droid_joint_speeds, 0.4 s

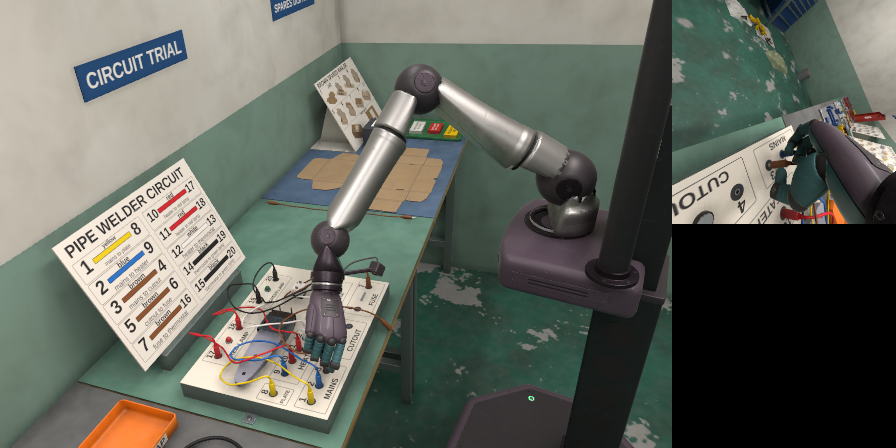R joints -16 59 39 89 16 27 -115, 384 459 846, 21 21 -95, -66 75 2, 12, tips 18 28 107, 17 66 108, 6 43 75, -10 40 67, -21 39 60. Torso joints 679. Base. Camera -59 1083 1591, 46 -73 -50, -86 -50 -7

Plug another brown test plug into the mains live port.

[-0.27, 0.03, -0.29, -0.40, 0.00, 0.58, 0.57, 0.88, 0.000, 0.000, 0.000, 0.000, 0.000, 0.000, 0.000, 0.000, 0.000, 0.000, 0.000, 0.000, 0.000, 0.000, 0.000, 0.000, 0.000, 0.000, 0.000]
